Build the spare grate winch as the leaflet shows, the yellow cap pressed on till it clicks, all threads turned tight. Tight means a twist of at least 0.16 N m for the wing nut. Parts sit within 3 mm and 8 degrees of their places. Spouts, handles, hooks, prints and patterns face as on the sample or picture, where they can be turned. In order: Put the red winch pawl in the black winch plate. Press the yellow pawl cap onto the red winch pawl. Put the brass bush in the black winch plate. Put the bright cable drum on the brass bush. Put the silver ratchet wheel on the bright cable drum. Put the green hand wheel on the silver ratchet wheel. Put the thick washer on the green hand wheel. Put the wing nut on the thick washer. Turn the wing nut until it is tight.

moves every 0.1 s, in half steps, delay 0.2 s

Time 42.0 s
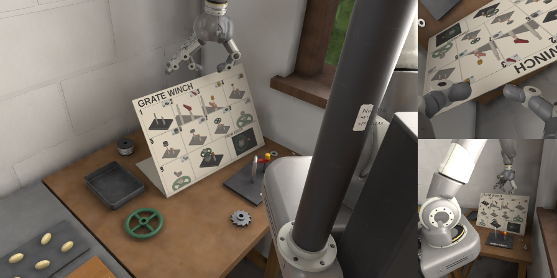C537 R498608486493600502403494478043t500466658i530625657m500532660r470618663e570506419

R433556555504464499500r500505496
R438570551504466499500
R442578546504466499500
R447584540504468502500
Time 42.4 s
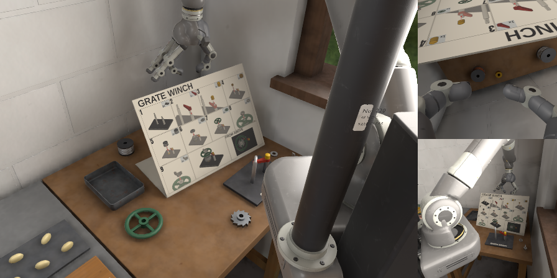C537 R483620498494600502412496452043t500466658i530625657m500532660r470623658e558523434

R451590535504470502500e463582542
R456594532506470501500
R459596528506468501500
R461598524504466502500
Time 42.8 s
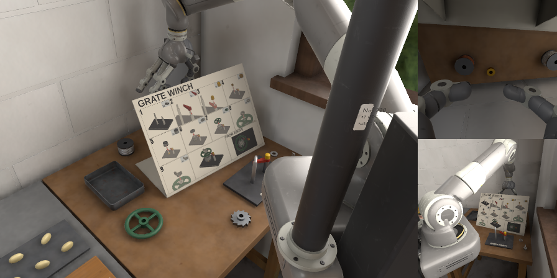C537 R472639507494600502427497432043t500466658i530625657m500532660r470625657e548541443

R462598523505468504500
R468594521507470503500
R472586516507472503500
R476572511507478503500
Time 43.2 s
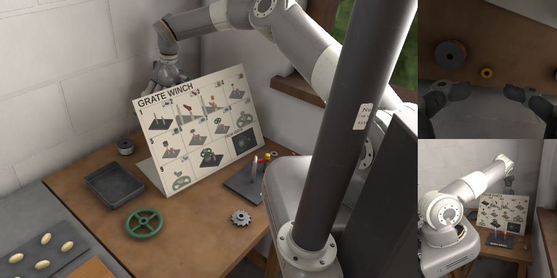C537 R464661511493600503446498416043t500466658i530625657m500532660r470625657e538561446

R484558508504484502500
R492540506503490501500
R498524504
R498510501501498502500
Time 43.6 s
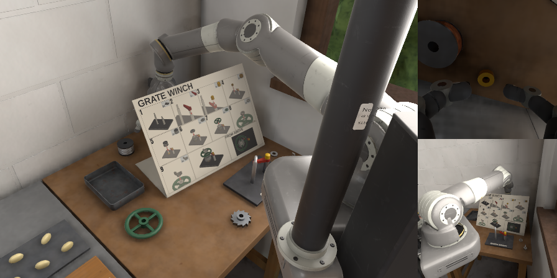C537 R460674513492600504457500410043t500466658i530625657m500532660r470625657e533573446

hold
hold
hold
hold
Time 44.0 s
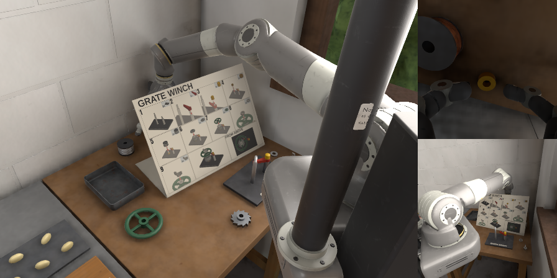C537 R460676514492600504458500409043t500466658i530625657m500532660r470625657e533574446

R500512500t500505500m500495499
R501524502t500506500
R500524500m500495500
R500516500t500504500m500495500
Rm500495500
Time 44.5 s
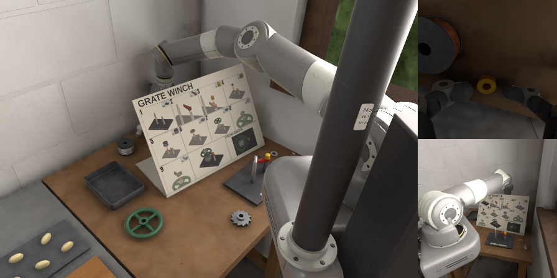C537 R460679514492600504458500409036t500470658i530625657m500529660r470625657e533576446

Rt500502500m500495500
Rt500503500m500496500
Rt500503500m500496500
Rt500503500m500496500
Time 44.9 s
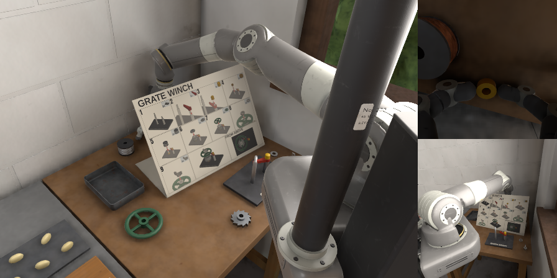C537 R460680514491600504458500409027t500473658i530625657m500523659r470625657e532577446

Rt500501499m500497499r500499500
Rt500506497i500494505m500489495r500495504
R500502500t500511494i500493506m500481489r500493506
Rt500513493i500493506m500479488r500492506
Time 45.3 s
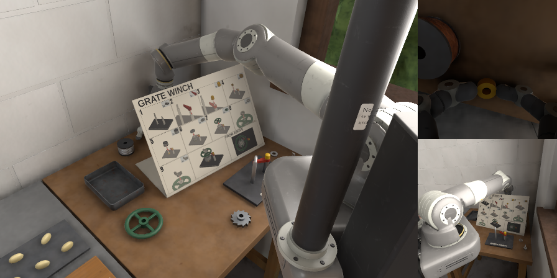C537 R460680514492600504458500409024t500474658i530625657m500521660r470624658e533577446

Rt500515493i500492506m500479489r500492506
Rt500514494i500492506r500492506
Rr500492505
Ri500492506m500478488r500492505
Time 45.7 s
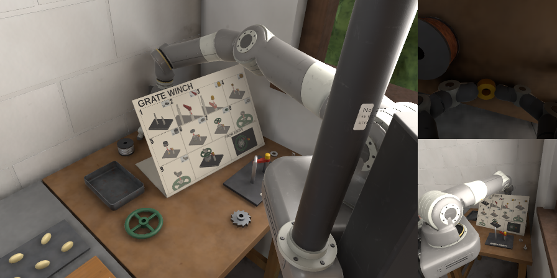C537 R460680513491600503458500409020t500476657i530621660m500519659r470615664e532577446

R501500502r500492505
R501490502i500492506r500492505
R501474502503502498500i500492506r500492505
R505448497502506499500i500492505r500492505
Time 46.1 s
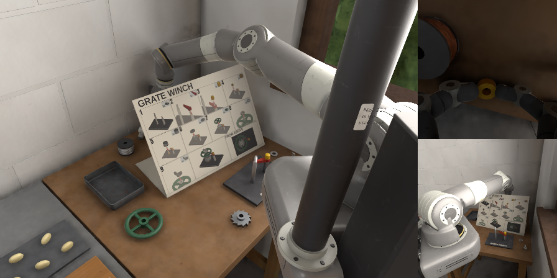C537 R460680513491600503458499409020t500476657i530618662m500520659r470610668e533577446

R510424491500508500500i500492505r500491504e529434504
R519406485498514501500i500492505r500492504
R524400479496518501500i500492505
R527398475496520501500i500492504
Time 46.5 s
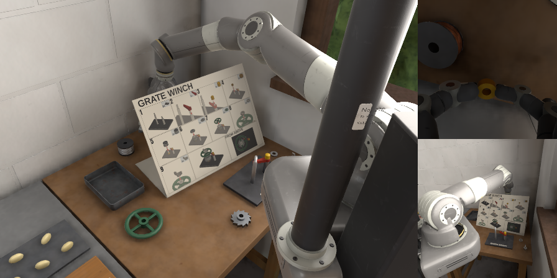C537 R462667512491600504453500411020t500476657i530607670m500520659r470598674e539563447

R528400474494520502500i500492504
R528400474494520502500
R530402473494522502500
R532404469496522501500
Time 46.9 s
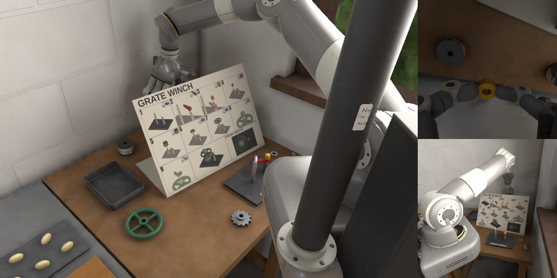C537 R468645507490599503441497420020t500476657i530598675m500520659r470595676e547543444

R537406465496520501500e545432474
R541408460494518502500e546432469
R546414457494518502500e545430460
R547422449496518501500e548428453
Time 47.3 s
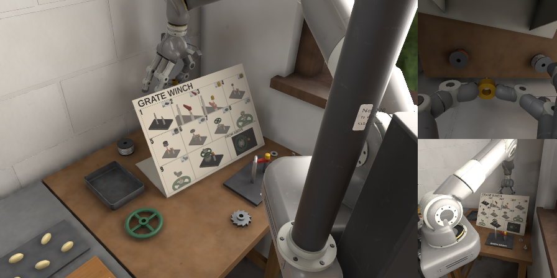C537 R475624500489599502429494430020t500476657i530596676m500520659r470595676e558526437

R555432442497518499500
R562452434497518499500
R568474425497516499500
R568498423496516498500
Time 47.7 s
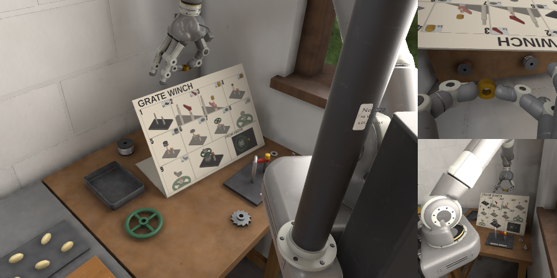C537 R486608488489599503420492441020t500476657i530596676m500520659r470595676e569510424

R568516423498514497500
R567532428501514497500
R564544430501514497500
R561552433501514497500
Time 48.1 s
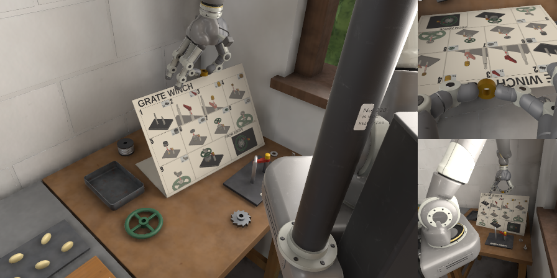C537 R502609471490599504413493450020t500476657i530596676m500520659r470595676e577498408

R559558437499514496500
R556562440499516496500
R556566440502518496500
R556566440502518496500
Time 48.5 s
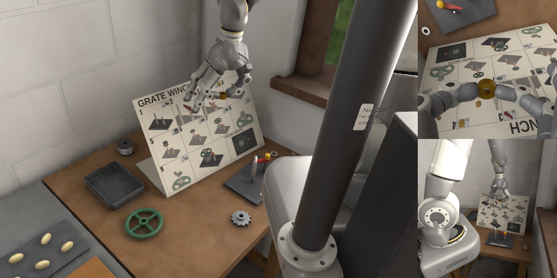C537 R515621456493600506408496461020t500476657i530596676m500520659r470595676e579493399

R556564440502518496500
R553560443502516496500
R550556445502514496500
R542548455503512498500
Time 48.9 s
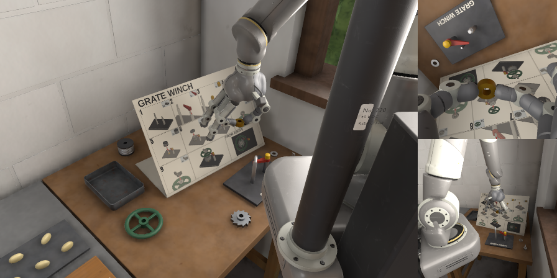C537 R528636443496600508403499474020t500476657i530596676m500520659r470595676e577491394

R533538466502508499500
R522528478
R511518488499502498500
R504510495
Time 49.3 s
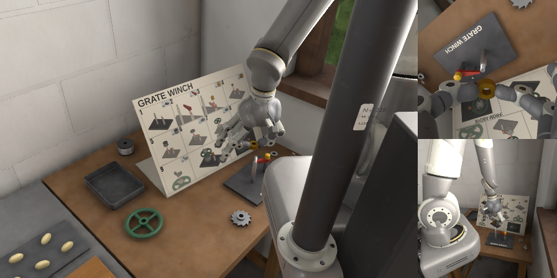C537 R536646434498599510402500482020t500476657i530596676m500520659r470595676e574492395

hold
hold
hold
R501510502
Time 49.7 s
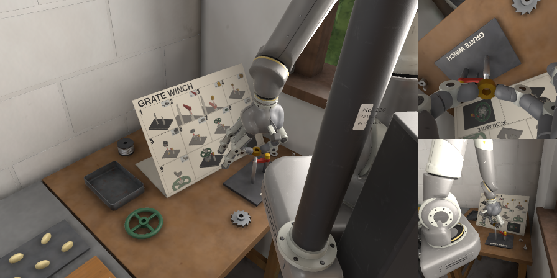C537 R537648433499600510402500482020t500476657i530596676m500520659r470595676e573492396

R501522502
R500532500
R500538500
R500538500
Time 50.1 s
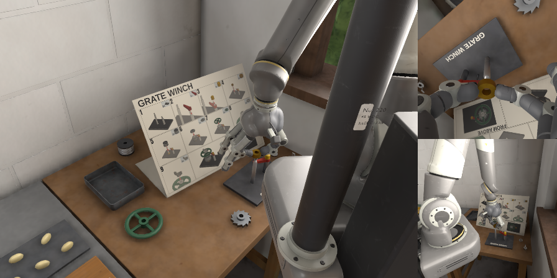C537 R537652434499600509402500482020t500476657i530596676m500520659r470595676e571494401

R500536500e465518526
R500536500e463520525
R500538500503500501500e457522522
R500538500e443522516
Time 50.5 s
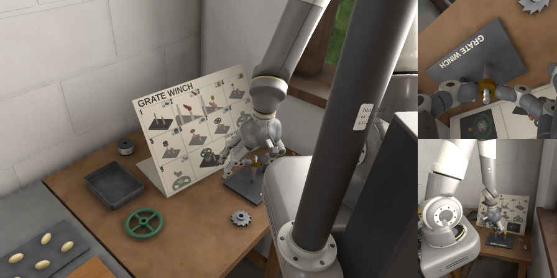C537 R537661433499600509402500482020t500476657i530596676m500520659r470595676e563499408

R500536500e427522506
R500532500e418520493
R500524500e418520483
R502520499499502498500e422520480
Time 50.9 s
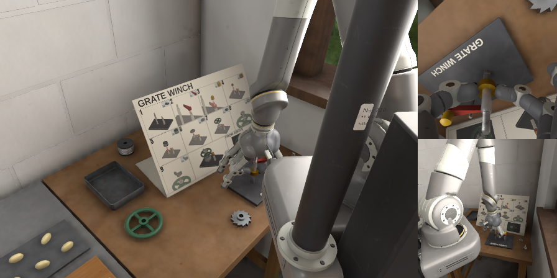C537 R537669433498599510402500482020t500476657i530596676m500520659r470595676e548504410

R501520502e429522485
R501520502e442524489
R500520500e455524494
R501520502503500501500e462522497
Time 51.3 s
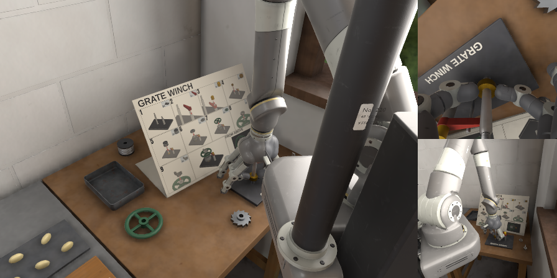C537 R537674433499600509401500483020t500476657i530596676m500520659r470595676e533509407

R501514502e474516498
Re489508498
Re487506495
hold
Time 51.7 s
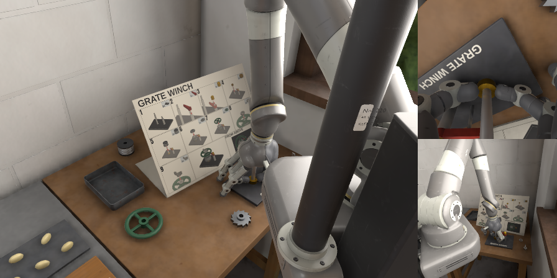C537 R537677433497599510402499483020t500476657i530597675m500520659r470595676e529512407

Rt500512495i500497501
Rt500506498i500499501m500489495
Rt500499500i500501500m500499500
R500500500t500498500i500500501m500501500
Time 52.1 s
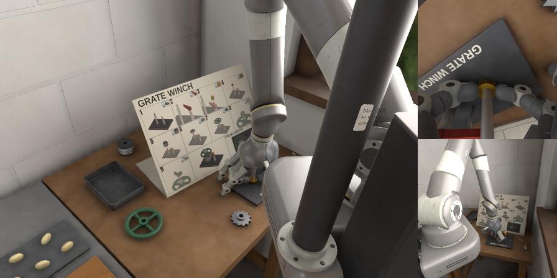C537 R537677433497599510402499483020t500476657i530597675m500520659r470595676e529512407

Rt500497500i500499500m500502500
Rt500496500i500499500m500503499
Rt500494501i500508495m500506500r500510495
Rt500496500i500514492m500506500r500517491
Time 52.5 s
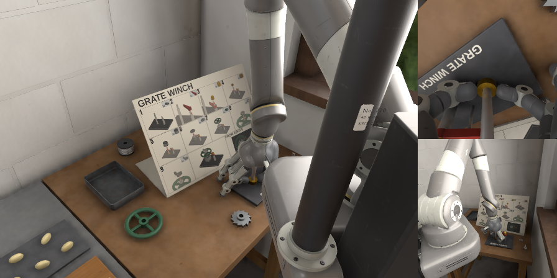C537 R537677433497599510402499483026t500473657i530599674m500522660r470595676e529512407

Ri500523485r500517490
Rt500501500i500520486m500500501r500516489
R500492500t500493501i500512491m500507501r500514489
R500480500t500490508m500515514r500511491
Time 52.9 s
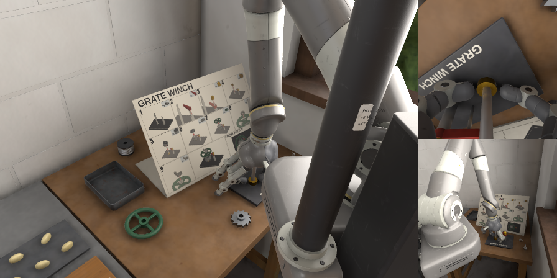C537 R537677434498599510402500483035t500470657i530616664m500528660r470611668e528512406

R502474499t500480517i500501499m500520517
R502478499t500484516m500515514r500504497e554474509
R500482500m500508506e558480514
R500484500497500499500i500502498e567482520
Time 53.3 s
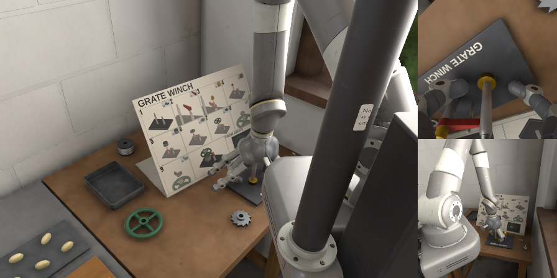C537 R537672433499599511401501483070t500454671i530623658m500547676r470624657e537507406

R500482500t500499501e577484525
R501480502500500500500t500501499e571486520
R501482502t500500499i500503497e554488509
R500484500
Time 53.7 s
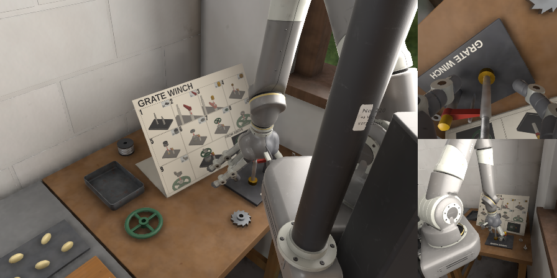C537 R537668434499599510402501483078t500449676i530623659m500550678r470625657e552503410

R499482498t500499500
R500480500
R500462500e544478475
R500440500e554466452
